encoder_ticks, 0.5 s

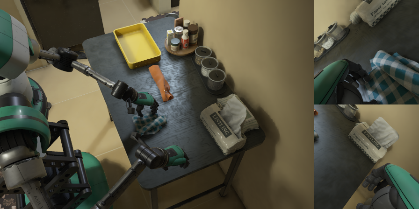R joints 13 64 -8 115 57 -63 12, 491 -323 127, 1 -1 -100, 97 26 0, 35, tips 15 22 124, 21 71 126, 4 71 125, -12 71 121, -28 74 109. L joints 46 22 -64 97 12 -76 61, 512 8 16, 1 1 -100, -100 6 -1, 40, tips 15 -20 125, 21 -75 125, 4 -74 125, -13 -75 122, -28 -77 109. Torso joints 242. Base. Camera 278 -775 1127, 21 58 -79, 93 -37 -2
2193,2772,1961,3358,2698,1330,2189,35,15,22,124,21,71,126,4,71,125,-12,71,121,-28,74,109,2577,2300,1314,3152,2186,1180,2738,40,15,-20,125,21,-75,125,4,-74,125,-13,-75,122,-28,-77,109,242,0,0,2048

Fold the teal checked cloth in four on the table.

2194,2772,1960,3357,2699,1329,2188,34,15,22,124,21,71,126,4,72,126,-12,71,121,-27,74,109,2574,2304,1314,3159,2186,1176,2739,29,15,-26,124,21,-70,125,4,-70,125,-13,-68,122,-28,-71,109,241,0,0,2048
